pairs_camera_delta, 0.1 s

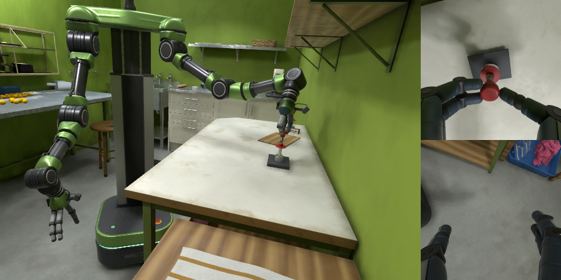R -567 350 933, 21 98 8, 7 6 -100, 126, tips 0 -75 146, 12 74 147, -12 74 147. L 303 -23 987, -6 95 30, -54 22 -81, 22, tips 0 20 128, 12 -19 130, -12 -18 130. Base. Camera 1236, 7 -95 -30

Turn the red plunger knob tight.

R: position x=+0 y=+0 z=+0 rotation rx=+0.0 ry=+0.0 rz=-0.1 | L: position x=+1 y=+0 z=+0 rotation rx=+1.7 ry=-22.9 rz=-7.1 grip=+4 thumb thumb_x=+0 thumb_y=+2 thumb_z=+0 index index_x=+0 index_y=-3 index_z=+0 middle middle_x=+0 middle_y=-3 middle_z=+0 | base forward=+0 left=+0 turn_left=+0.0
